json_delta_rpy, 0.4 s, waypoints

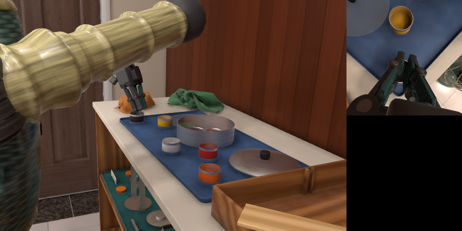R 619 326 74, 14 -40 -91, -94 -34 0, 9. Camera 67 -747 386, 53 80 -28, 84 -54 3

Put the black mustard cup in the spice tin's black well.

{"arm": {"position": {"x": 0.2, "y": 0.0, "z": -16.2}, "rotation": {"roll": 0.1, "pitch": -0.1, "yaw": 0.0}, "grip": 0.09}}
